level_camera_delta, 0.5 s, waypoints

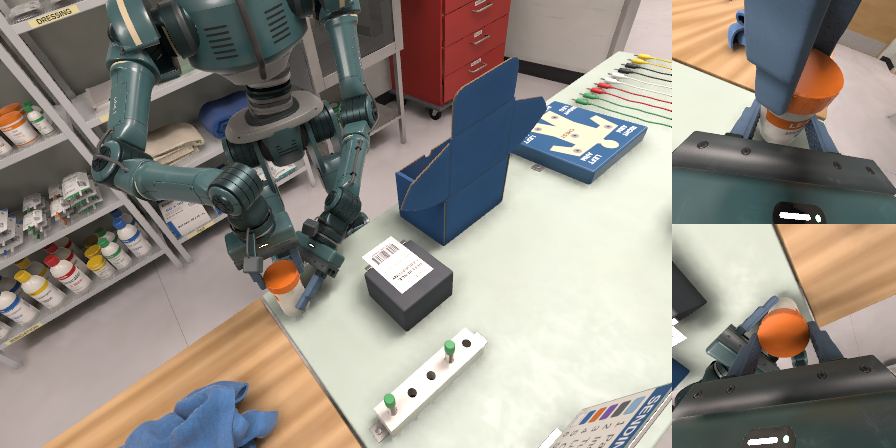R -211 507 402, 0 100 0, -93 0 -36, 64. L -212 577 400, -60 42 -68, -75 0 66, 57. Base. Camera 1414, -14 70 70, 98 20 0

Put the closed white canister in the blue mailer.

R501499499500517498490 L500500500498498500492 B500500500
